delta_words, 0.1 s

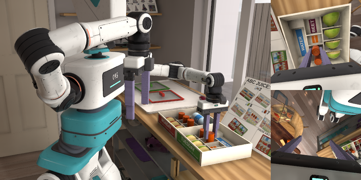R 9 296 785, 0 100 0, 34 0 94, 128. L 341 547 1094, 0 100 -1, -95 0 -30, 34. Base. Camera 1394, 0 29 96, 100 0 0

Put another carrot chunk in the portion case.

R right 0 L down 8 close 3 B500500500
